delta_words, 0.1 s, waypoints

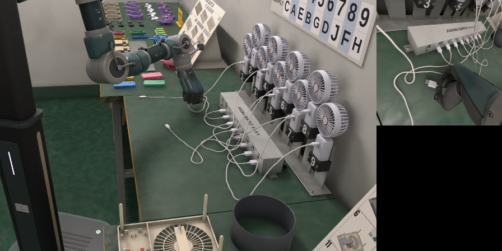R 35 642 1270, -15 96 24, 66 28 -70, 0, tips 18 38 106, 19 53 107, 6 44 70, -10 40 62, -21 39 56. Base. Camera 1470, 2 51 86, 100 -4 0

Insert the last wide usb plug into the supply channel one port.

R right 31 near 6 tipnear 9 cw 21 tipright 7t501504499i500497498m500500500r500500500l500500500 B500500500
